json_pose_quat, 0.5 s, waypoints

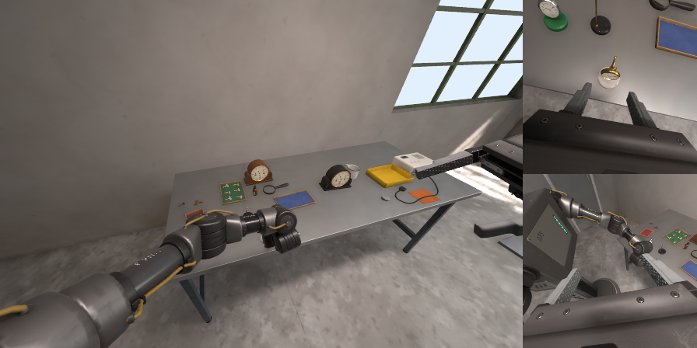R 362 -248 608, -3 86 -52, 100 3 -1, 110. L 594 21 102, 55 25 -80, 42 -91 1, 64. Base. Camera 137 11 789, 80 10 -60, 13 -99 0
{"right": {"position": [0.362, -0.248, 0.608], "rotation": [0.357, -0.609, -0.622, -0.339], "gripper": 0.110}, "left": {"position": [0.594, 0.021, 0.102], "rotation": [0.065, -0.927, -0.204, -0.309], "gripper": 0.064}, "base": [0.000, 0.000, 0.000]}

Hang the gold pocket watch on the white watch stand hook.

{"left": {"position": [0.584, 0.015, 0.125], "rotation": [0.060, -0.938, -0.208, -0.272], "gripper": 0.063}}
